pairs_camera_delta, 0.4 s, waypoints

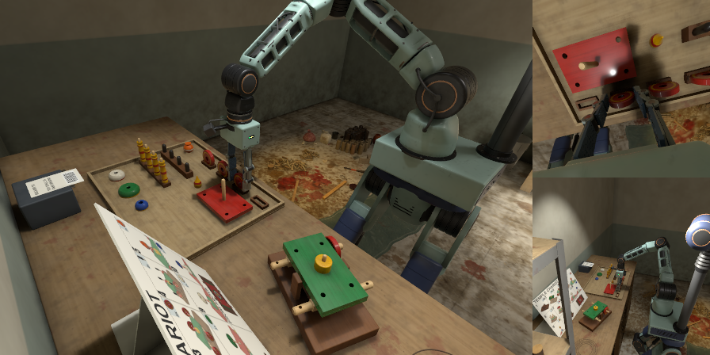R -77 3 852, -6 82 56, -67 -45 59, 54. Base. Camera 535, 4 -82 -56

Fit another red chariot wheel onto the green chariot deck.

position x=+9 y=-9 z=-54 rotation rx=-1.5 ry=+1.1 rz=+0.0 grip=-11 | base forward=+0 left=+0 turn_left=+0.0
